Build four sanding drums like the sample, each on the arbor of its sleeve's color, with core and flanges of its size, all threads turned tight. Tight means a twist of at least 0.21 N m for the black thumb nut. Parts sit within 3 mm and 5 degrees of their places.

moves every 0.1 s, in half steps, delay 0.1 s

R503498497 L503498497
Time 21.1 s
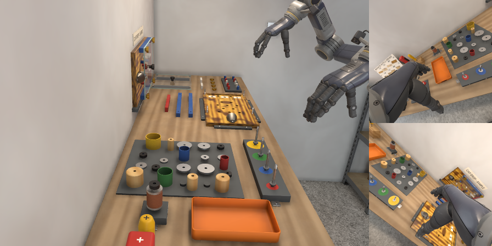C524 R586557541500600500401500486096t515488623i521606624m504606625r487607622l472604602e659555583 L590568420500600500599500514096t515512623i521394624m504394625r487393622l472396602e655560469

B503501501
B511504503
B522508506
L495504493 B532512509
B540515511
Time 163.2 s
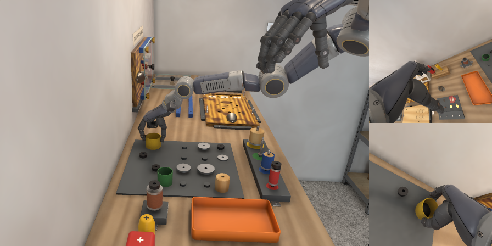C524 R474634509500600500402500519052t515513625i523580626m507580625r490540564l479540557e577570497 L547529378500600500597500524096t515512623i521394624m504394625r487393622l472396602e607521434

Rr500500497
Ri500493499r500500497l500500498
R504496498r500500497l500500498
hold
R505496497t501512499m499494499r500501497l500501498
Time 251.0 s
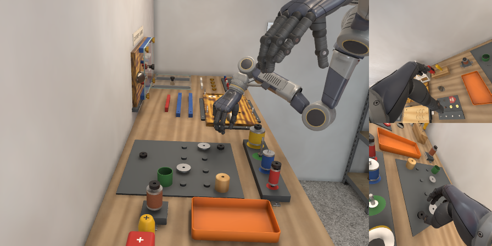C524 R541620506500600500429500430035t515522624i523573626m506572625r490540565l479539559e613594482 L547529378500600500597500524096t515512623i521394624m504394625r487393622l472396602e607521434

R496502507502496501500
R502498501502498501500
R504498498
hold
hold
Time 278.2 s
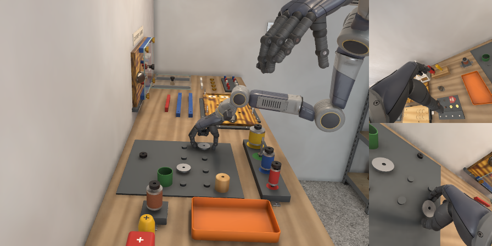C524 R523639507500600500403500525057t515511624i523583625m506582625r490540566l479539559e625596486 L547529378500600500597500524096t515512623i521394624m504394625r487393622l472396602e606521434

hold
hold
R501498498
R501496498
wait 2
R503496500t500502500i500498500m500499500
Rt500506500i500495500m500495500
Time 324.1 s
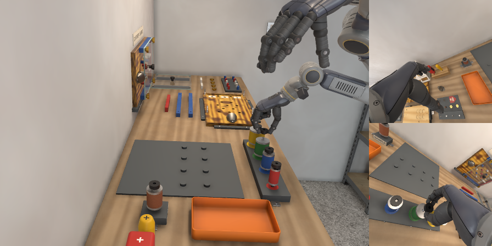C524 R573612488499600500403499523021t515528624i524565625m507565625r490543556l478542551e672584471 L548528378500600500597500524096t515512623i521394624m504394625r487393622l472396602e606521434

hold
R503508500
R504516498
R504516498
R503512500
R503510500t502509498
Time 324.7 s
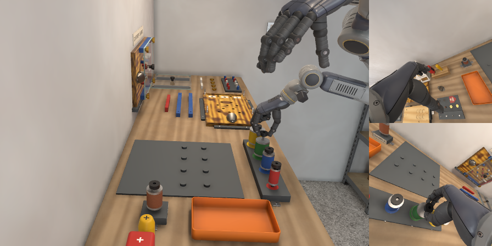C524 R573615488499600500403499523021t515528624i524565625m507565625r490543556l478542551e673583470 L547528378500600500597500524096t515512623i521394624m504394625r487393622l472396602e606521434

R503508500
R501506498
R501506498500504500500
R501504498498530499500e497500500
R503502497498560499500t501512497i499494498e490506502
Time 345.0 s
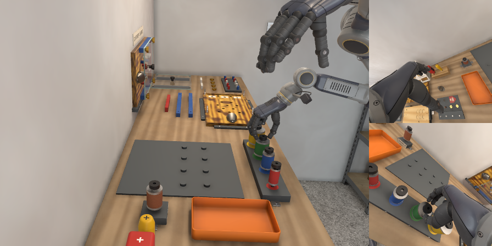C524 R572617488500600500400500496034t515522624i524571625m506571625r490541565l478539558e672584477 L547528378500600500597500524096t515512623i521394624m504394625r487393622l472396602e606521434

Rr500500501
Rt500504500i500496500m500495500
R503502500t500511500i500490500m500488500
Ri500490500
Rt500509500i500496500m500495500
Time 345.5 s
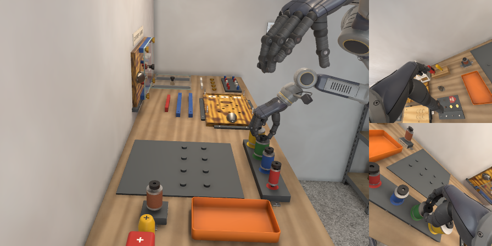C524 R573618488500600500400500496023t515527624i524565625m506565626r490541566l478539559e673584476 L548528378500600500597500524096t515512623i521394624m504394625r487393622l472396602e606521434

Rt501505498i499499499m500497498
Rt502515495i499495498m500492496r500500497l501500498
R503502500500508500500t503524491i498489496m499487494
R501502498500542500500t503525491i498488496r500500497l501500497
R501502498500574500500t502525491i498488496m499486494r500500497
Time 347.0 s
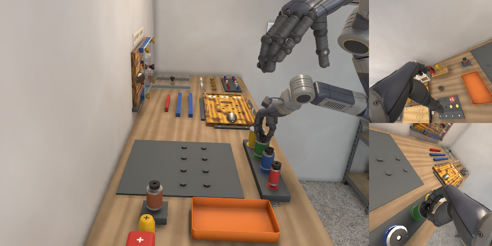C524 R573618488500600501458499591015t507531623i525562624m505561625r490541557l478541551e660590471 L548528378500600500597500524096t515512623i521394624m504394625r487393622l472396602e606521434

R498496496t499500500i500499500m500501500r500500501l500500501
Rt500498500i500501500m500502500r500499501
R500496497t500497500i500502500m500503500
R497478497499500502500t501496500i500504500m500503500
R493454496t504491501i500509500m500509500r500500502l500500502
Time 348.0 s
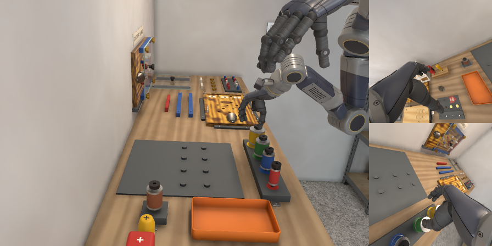C524 R557602486500600500441500581060t513509624i524583626m506584625r490539562l479539556e638596481 L547528378500600500597500524096t515512623i521394624m504394625r487393622l472396602e606521434

R423462486499468502500t501500500r500500502l500500502
R442470489499476502500r500500502l500500502
R462478492499484502500
R481486495499492502500r500501501l500500501
Rr500501501
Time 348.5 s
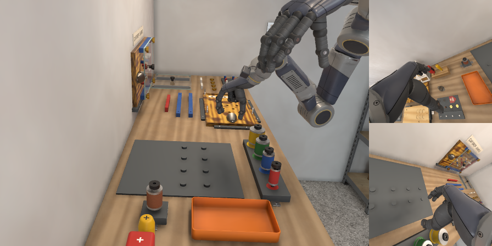C524 R540594483500600500424500565060t514509625i524584626m506585625r490540565l479539559e615593491 L547528378500600500597500524096t515512623i521394624m504394625r487393622l472396602e607521434

R501498498502500501500
hold
Rt501500500
hold
hold
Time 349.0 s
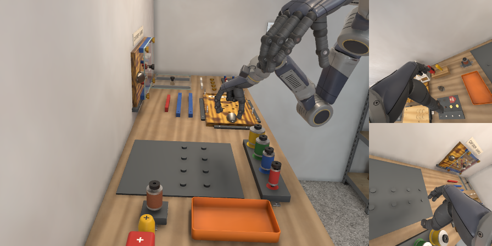C524 R540594483500600500424500565060t515509625i524584626m506585625r490540566l478539559e614593492 L547528378500600500597500524096t515512623i521394624m504394625r487393622l472396602e607521434

hold
hold
hold
hold
hold
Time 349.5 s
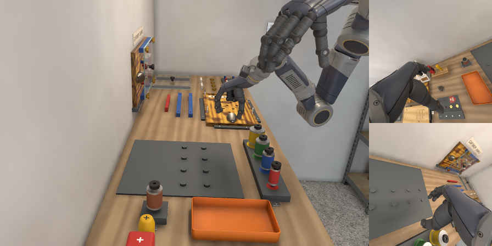C524 R540594483500600500424500565060t515509625i524584626m506585625r490540566l478539559e614593491 L547528378500600500597500524096t515512623i521394624m504394625r487393622l472396602e607521434

done
